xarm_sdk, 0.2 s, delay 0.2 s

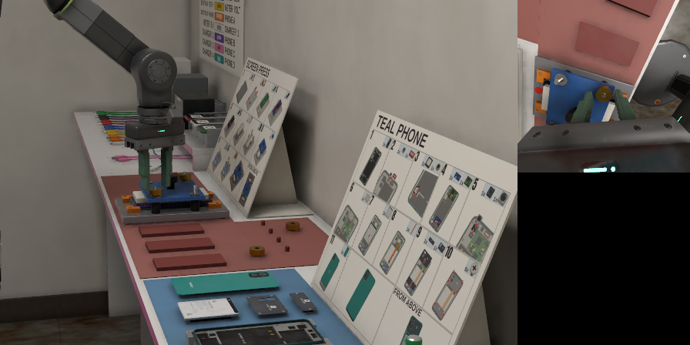R 474 -22 82, 0 0 -100, -93 -37 0, 36. Base. Camera 206 -1673 498, 27 93 -23, 96 -28 1
arm.set_servo_cartesian([474.1, -21.6, 81.7, 180.0, 0.0, -68.2])
arm.set_gripper_position(279)
base.move(0.0, 0.0, 0.0)

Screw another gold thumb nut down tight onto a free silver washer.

arm.set_servo_cartesian([497.1, -82.9, 104.1, 180.0, 0.0, -52.8])
